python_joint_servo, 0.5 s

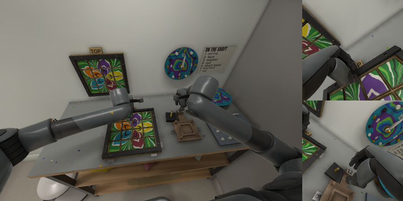R joints 10 58 -16 140 34 -91 57, 489 -244 129, 1 2 -100, 99 -13 1, 29, tips 17 24 123, 26 70 125, 6 70 124, -13 40 67. L joints 62 41 -74 102 35 -68 80, 607 5 36, -1 -6 -100, -100 7 1, 14, tips 15 -26 124, 24 -55 123, 6 -57 123, -14 -43 56. Torso joints 589. Base. Camera 127 -17 548, 71 -15 -69, -21 -98 0
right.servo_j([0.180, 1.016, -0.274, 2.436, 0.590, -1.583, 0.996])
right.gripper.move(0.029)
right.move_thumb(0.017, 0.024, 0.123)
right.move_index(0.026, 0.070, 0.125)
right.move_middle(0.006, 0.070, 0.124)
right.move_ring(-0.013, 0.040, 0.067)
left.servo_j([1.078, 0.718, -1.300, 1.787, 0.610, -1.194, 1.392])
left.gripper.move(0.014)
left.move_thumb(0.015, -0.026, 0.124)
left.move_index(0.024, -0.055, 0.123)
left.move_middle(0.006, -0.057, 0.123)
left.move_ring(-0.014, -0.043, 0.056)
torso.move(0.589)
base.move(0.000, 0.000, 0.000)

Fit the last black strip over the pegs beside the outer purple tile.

right.servo_j([0.181, 1.016, -0.274, 2.436, 0.590, -1.583, 0.996])
right.move_index(0.026, 0.070, 0.124)
right.move_middle(0.006, 0.069, 0.125)
right.move_ring(-0.013, 0.041, 0.067)
left.servo_j([1.070, 0.726, -1.299, 1.813, 0.592, -1.207, 1.407])
left.gripper.move(0.019)
left.move_thumb(0.014, -0.022, 0.123)
left.move_index(0.024, -0.058, 0.123)
left.move_middle(0.006, -0.060, 0.123)
left.move_ring(-0.013, -0.043, 0.056)
